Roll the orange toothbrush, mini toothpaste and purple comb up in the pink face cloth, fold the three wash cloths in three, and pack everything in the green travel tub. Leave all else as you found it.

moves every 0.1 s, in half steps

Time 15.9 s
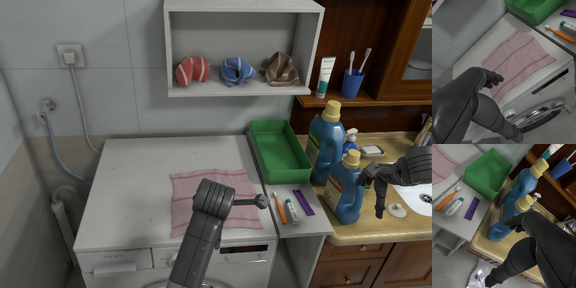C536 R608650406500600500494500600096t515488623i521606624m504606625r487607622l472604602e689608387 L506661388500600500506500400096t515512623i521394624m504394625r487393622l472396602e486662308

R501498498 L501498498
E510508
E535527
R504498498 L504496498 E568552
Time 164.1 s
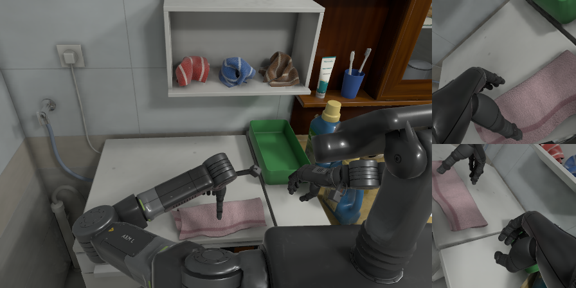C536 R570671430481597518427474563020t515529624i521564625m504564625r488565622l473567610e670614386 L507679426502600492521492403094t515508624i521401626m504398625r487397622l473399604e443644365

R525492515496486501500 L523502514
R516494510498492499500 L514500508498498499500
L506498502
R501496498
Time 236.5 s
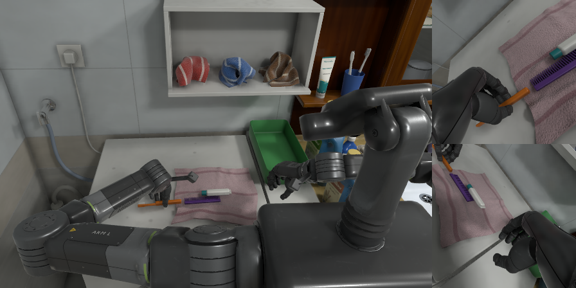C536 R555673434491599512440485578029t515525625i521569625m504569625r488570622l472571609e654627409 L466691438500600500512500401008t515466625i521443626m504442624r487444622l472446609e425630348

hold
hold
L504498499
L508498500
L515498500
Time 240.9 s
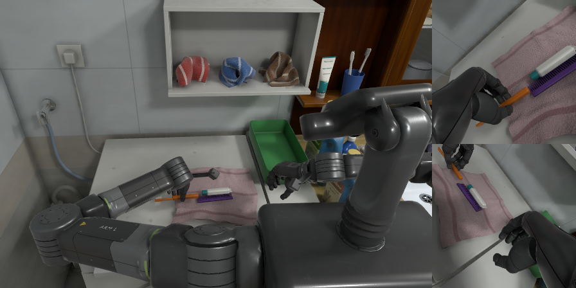C536 R555673434491599512440485578029t515525625i521569625m504569625r488570622l472571609e654627409 L480685440499600506513506401008t515466625i521443626m504442624r487444622l472446609e428634356

L543488503518498503500
L553496503518498503500
L553496503518500503500
L553496503518500503500
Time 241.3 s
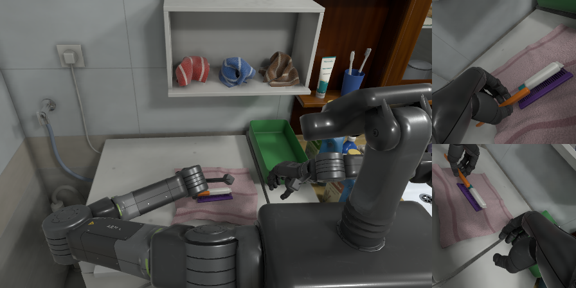C536 R555673434491599512440485578029t515525625i521569625m504569625r488570622l472571609e654627409 L490684442497598519513520403008t515466625i521443626m504442624r487444622l472446609e431638360

L553496501518498503500
L553498501518498503500
L553498503520498503500e529530530
L553500503520498503500
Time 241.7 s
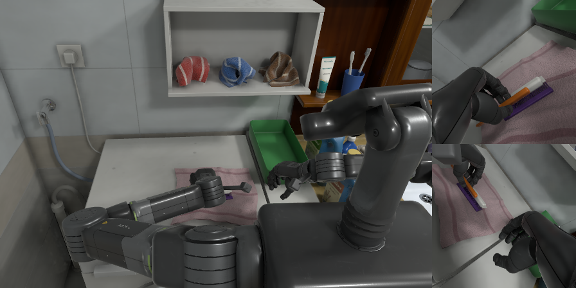C536 R555673434491599512440485578029t515525625i521569625m504569625r488570622l472571609e654627409 L501684443495594533515533407008t515466625i521443626m504442624r487444622l472446609e436645366

L552500505518498503500
L545510503510500501500
L534520505
L520522503
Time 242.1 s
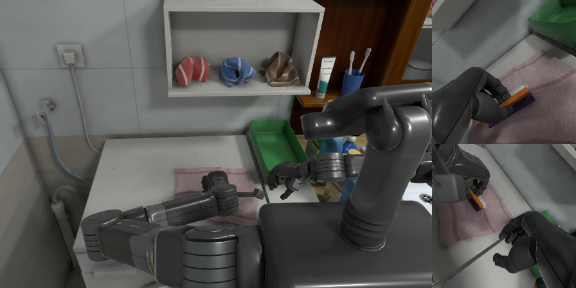C536 R555673434491599512440485578029t515525625i521569625m504569625r488570622l472571609e654627409 L510687445494592539514539409008t515466625i521443626m504442624r487444622l472446609e443652371

L508514500
L501506498
hold
hold
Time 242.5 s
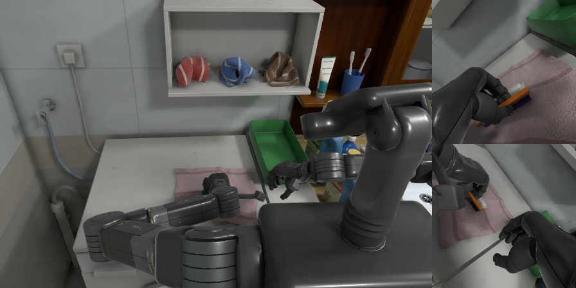C536 R555673434491599512440485578029t515525625i521569625m504569625r488570622l472571609e654627409 L510688445494592539515539409008t515466625i521443626m504442624r487444622l472446609e444653372

hold
Lt501492498i500505499m500501500
Lt500497499i500502499r500501500
Lt500501500i500499500m500499500r500499500l500499500
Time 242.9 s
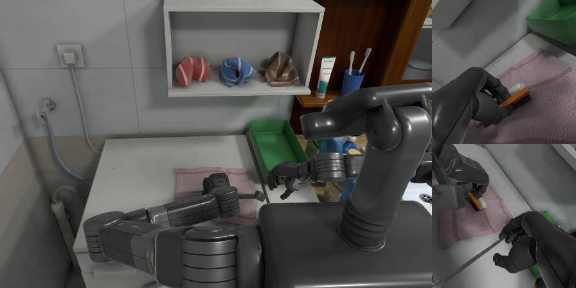C536 R555673434491599512440485578029t515525625i521569625m504569625r488570622l472571609e654627409 L510688445494592538514539409009t515466625i521442626m504442625r487444622l472446609e444653372

Lt500502500m500498500r500498500l500498500
Lt500502500i500498500m500497500r500497500l500497500
Lt500503500i500498500m500497500r500497500l500497500
Lt500505500i500496500m500496500r500496500l500496500
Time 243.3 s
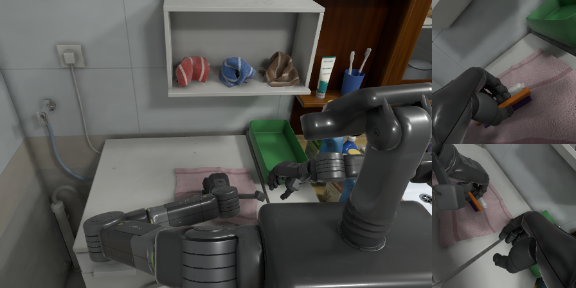C536 R555673434491599512440485578029t515525625i521569625m504569625r488570622l472571609e654627409 L510688445494592538514539409014t515468625i521440626m504439625r487440622l472443609e444653372

Lt500505500
Lt500505500
hold
hold
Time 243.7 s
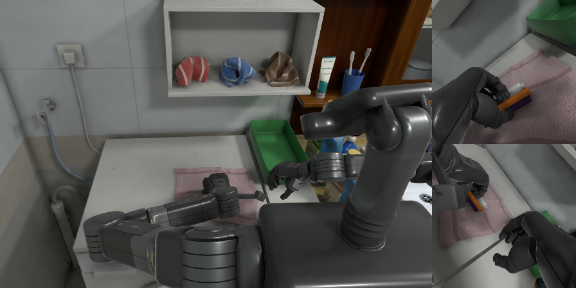C536 R555673434491599512440485578029t515525625i521569625m504569625r488570622l472571609e654627409 L510688445494592538514539409021t515473625i521437626m504437625r487438622l472441609e444653372

Lt500499500
Lt500498500
hold
hold
hold
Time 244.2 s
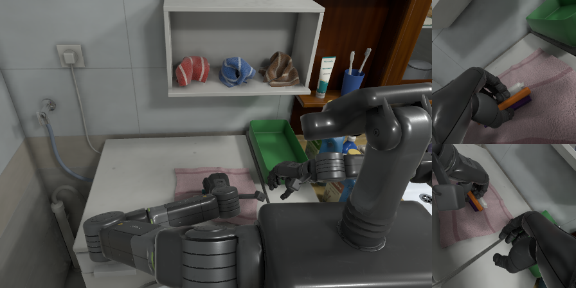C536 R555673434491599512440485578029t515525625i521569625m504569625r488570622l472571609e654627409 L510689445494592538514539409020t515472625i521437626m504437625r487438622l472441609e444653372

L501488498496500499500
L501476498492500500500
L501466498486500498500i500499500r500499500l500499500
L500464500482500497500t500499500m500501500r500498500l500495500
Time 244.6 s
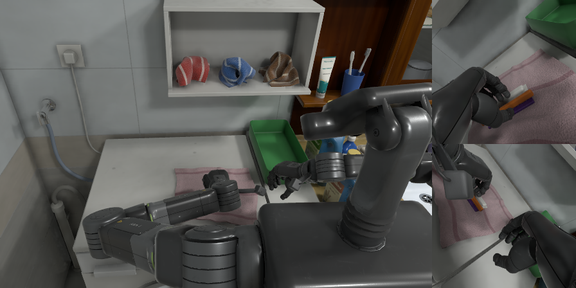C536 R555673434491599512440485578029t515525625i521569625m504569625r488570622l472571609e654627409 L510685445495594533515534407020t515472625i521437626m504437625r487438622l472441609e443651373

L499470502476500496500l500494500
L498478506472500497500t500498500m500500501e504470526
L498484508470500496500
L496486507470500496500l500499500
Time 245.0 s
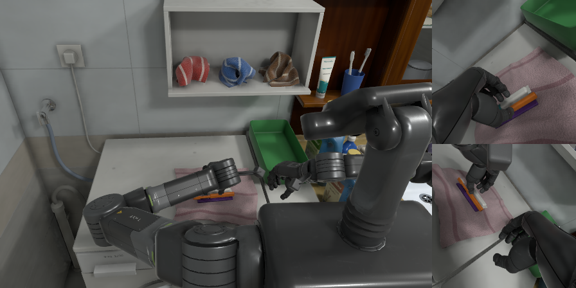C536 R555673434491599512440485578029t515525625i521569625m504569625r488570622l472571609e654627409 L509680445497599515516515402018t515470625i521436626m504437625r487436622l473435609e444646378

L497490505474500495500i500501499
L497492503482500497500
L499494502490500499500
hold
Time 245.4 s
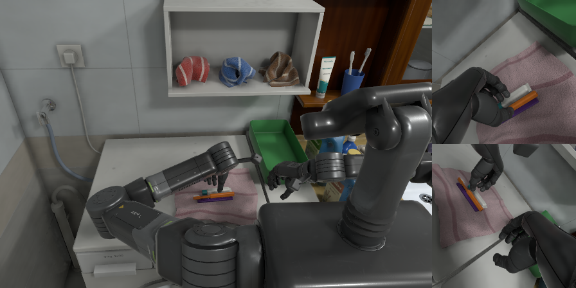C536 R555673434491599512440485578029t515525625i521569625m504569625r488570622l472571609e654627409 L509679446500600500516500401018t515470625i521437625m504437626r487436622l473434609e445643381

hold
hold
Lt500505500i500494501m500495500r501495499l500495500
L502502501498500499500t500511500i500489501m500489500r501490499l500489500
L503504503496500499500t500516500i500484500m500486500r501490500l500487500
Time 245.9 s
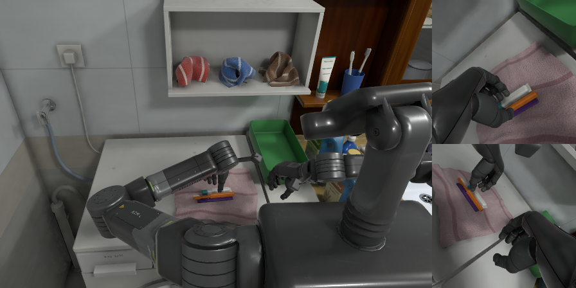C536 R555673434491599512440485578029t515525625i521569625m504569625r488570622l472571609e654627409 L509679446500600499516499401026t515474625i521432626m504433626r488432621l473430609e446643381

L505504503494500498500t500518500i500483500m500485500r500486501l500482500
L505504505494502498500t500514500i500486500m500486500r500486500l500488500
L505506505494502498500r500488500
L505508505492500500500
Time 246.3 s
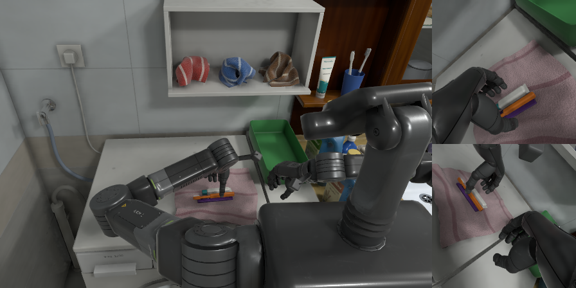C536 R555673434491599512440485578029t515525625i521569625m504569625r488570622l472571609e654627409 L510681447501600495515495401062t515492625i521414626m504415626r488415622l472413609e447644383

L505506505492500500500
L504508507492502498500
L505508505494502498500
L503510503
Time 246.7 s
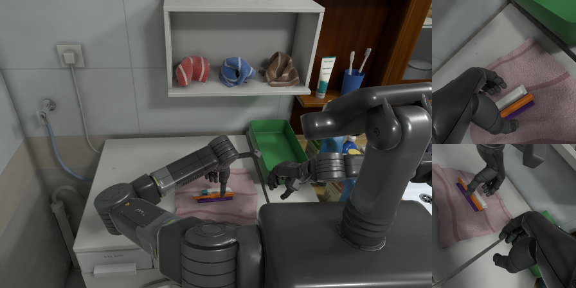C536 R555673434491599512440485578029t515525625i521569625m504569625r488570622l472571609e654627409 L511683449502599489514489402064t515493625i521414626m504414626r488413622l473413609e449644384

L504512501
L502516501
L501518498
L501516498500500500500
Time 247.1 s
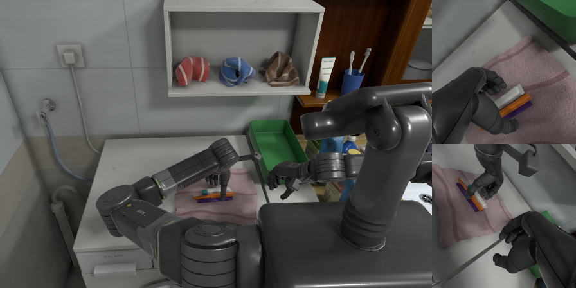C536 R555673434491599512440485578029t515525625i521569625m504569625r488570622l472571609e654627409 L511687449502599489514488402064t515493625i521414626m504414626r488413622l473413609e449646384

L501514498
L501510498
L501506498
hold
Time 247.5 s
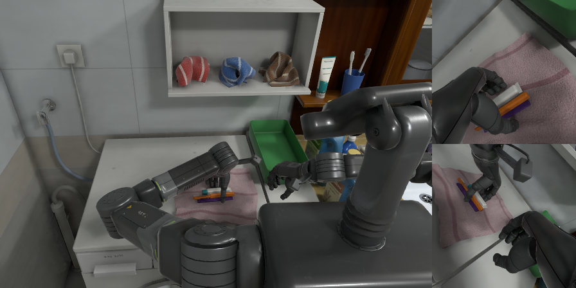C536 R555673434491599512440485578029t515525625i521569625m504569625r488570622l472571609e654627409 L511689449502599488514488402064t515493625i521414626m504414626r488413622l473413609e450647384

hold
L501498498
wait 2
L501498496
L502498492
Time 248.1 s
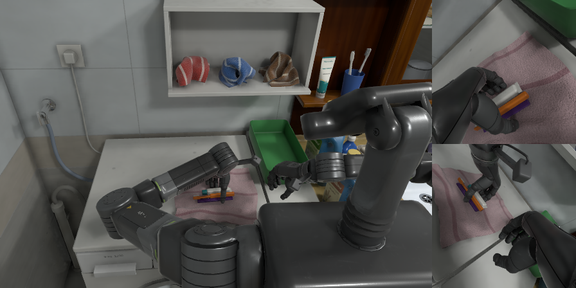C536 R555673434491599512440485578029t515525625i521569625m504569625r488570622l472571609e654627409 L511690449502599489514488402064t515493625i521414626m504414626r488413622l473413609e450647384

L501498490500502500500
L501498488500504500500
L502496486
L500496484500502500500
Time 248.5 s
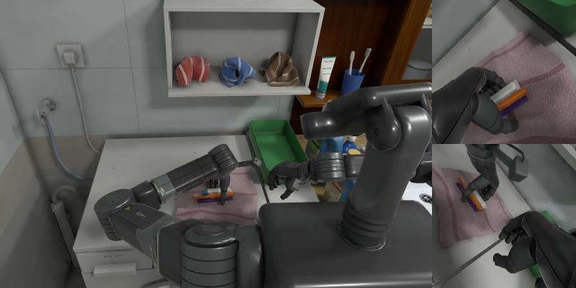C536 R555673434491599512440485578029t515525625i521569625m504569625r488570622l472571609e654627409 L511689447502599488512488401064t515493625i521413626m504414626r488413622l473413609e449647382

L500498485500502500500
L500498485500504500500
L502498486
L502498484500502500500
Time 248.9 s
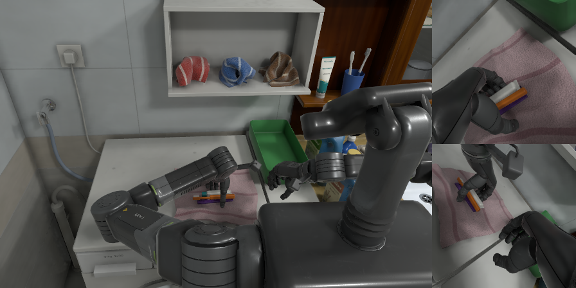C536 R555673434491599512440485578029t515525625i521569625m504569625r488570622l472571609e654627409 L511689444501599489510488401065t515493625i521413626m504413626r488413622l473413609e447647381

L502498484500502500500
L502498486500504500500e492492498
L501498490
L500498492
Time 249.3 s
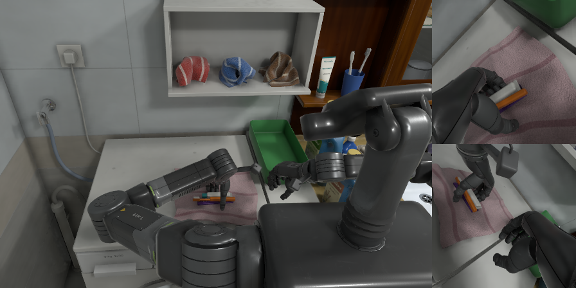C536 R555673434491599512440485578029t515525625i521569625m504569625r488570622l472571609e654627409 L511690441501599488508488401065t515493625i521413626m504413626r488413622l473413609e446646380

hold
hold
hold
hold
L501486504
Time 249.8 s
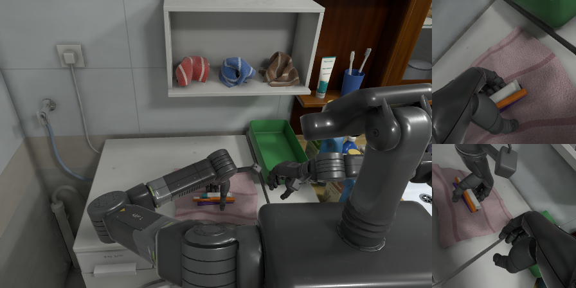C536 R555673434491599512440485578029t515525625i521569625m504569625r488570622l472571609e654627409 L511690441501599488508488401065t515493625i521413626m504413626r488413622l473413609e446646380

L500472508
L498466508
L496466501
L494466498
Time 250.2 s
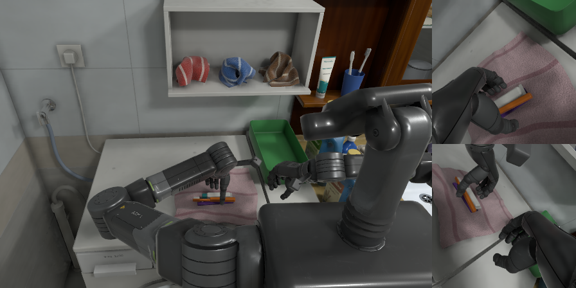C536 R555673434491599512440485578029t515525625i521569625m504569625r488570622l472571609e654627409 L511684443501599488508488401065t515493625i521413626m504413626r488413622l473413609e446644381

L494468498
L497478497
hold
hold
